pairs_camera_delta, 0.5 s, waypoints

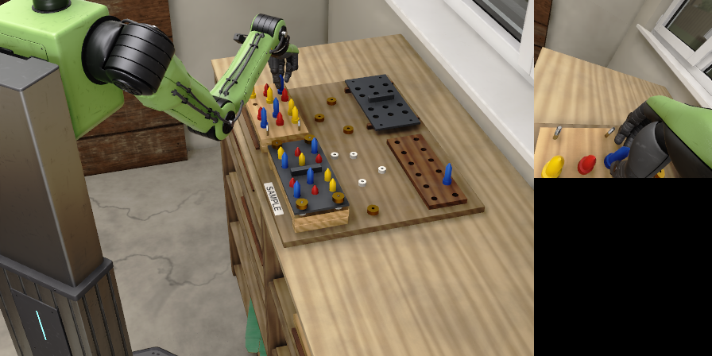R 37 -259 1938, 3 80 60, 39 -56 73, 22, tips 15 28 124, 24 66 126, 6 65 125, -10 40 65. Base. Camera 1060, -4 -80 -60

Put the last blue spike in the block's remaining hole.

position x=+16 y=-18 z=-35 rotation rx=+0.2 ry=+3.0 rz=+2.2 grip=+1 thumb thumb_x=+0 thumb_y=+1 thumb_z=+0 index index_x=+0 index_y=+0 index_z=+0 middle middle_x=+0 middle_y=+0 middle_z=+0 ring ring_x=+0 ring_y=+0 ring_z=+1 | base forward=+0 left=+0 turn_left=+0.0
